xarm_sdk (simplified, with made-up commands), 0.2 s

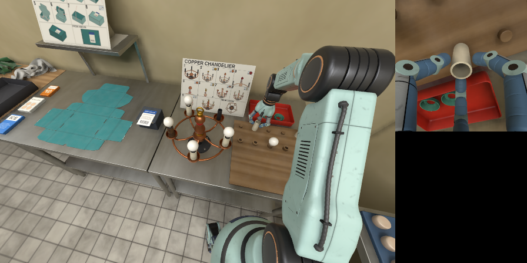R 533 -168 926, -1 0 -100, 93 36 0, 36, tips 0 -25 147, 23 13 147, -23 13 147. Base. Head -4 54. Camera 43 205 1547, 59 -4 -81, -7 -100 0
arm.set_servo_cartesian([532.9, -168.0, 925.9, -179.8, -0.2, 111.2])
arm.set_gripper_position(218)
arm.move_thumb(0.0, -25.2, 147.1)
arm.move_index(23.1, 13.1, 147.0)
arm.move_middle(-23.4, 13.0, 147.1)
base.move(0.0, 0.0, 0.0)
head.move(-4.0, 54.0)

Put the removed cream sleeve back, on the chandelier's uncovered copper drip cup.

arm.set_servo_cartesian([532.0, -167.9, 915.9, -179.9, -0.2, 111.2])
arm.set_gripper_position(159)
arm.move_thumb(0.0, -19.2, 147.1)
arm.move_index(18.1, 10.1, 147.0)
arm.move_middle(-17.4, 10.0, 147.1)
base.move(-0.1, 0.0, 0.0)
